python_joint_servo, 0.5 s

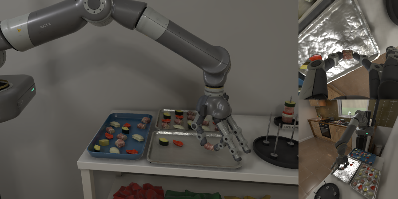R joints 2 64 -13 58 -7 69 20, 778 -109 48, 1 -3 -100, 60 -80 3, 29, tips 0 -29 175, 30 114 166, 0 24 178, -30 111 168. Torso joints 849. Base. Camera 455 -828 491, 14 93 -35, 99 -15 -1
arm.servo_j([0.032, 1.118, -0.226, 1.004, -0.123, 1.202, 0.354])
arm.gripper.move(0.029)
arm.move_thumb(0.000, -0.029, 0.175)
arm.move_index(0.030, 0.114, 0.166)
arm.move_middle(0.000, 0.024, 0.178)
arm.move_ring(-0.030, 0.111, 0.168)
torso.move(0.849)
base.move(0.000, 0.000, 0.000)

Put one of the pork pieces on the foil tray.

arm.servo_j([0.037, 1.135, -0.217, 1.014, -0.107, 1.159, 0.356])
arm.gripper.move(0.014)
arm.move_thumb(0.000, -0.027, 0.175)
arm.move_index(0.030, 0.113, 0.166)
arm.move_middle(0.000, 0.020, 0.176)
